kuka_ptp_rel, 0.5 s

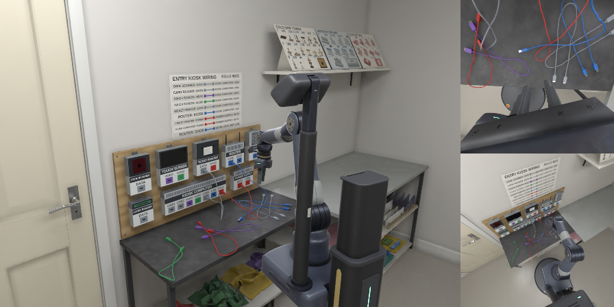R joints 8 23 83 4 69 -44, 503 -52 235, 8 5 -100, 56 -83 0, 31. Torso joints 442. Base. Camera -828 842 820, 85 -46 -27, -48 -88 0

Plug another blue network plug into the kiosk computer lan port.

PTP_REL {A1 1.04, A2 7.57, A3 0.12, A4 12.96, A5 -6.87, A6 -35.58}
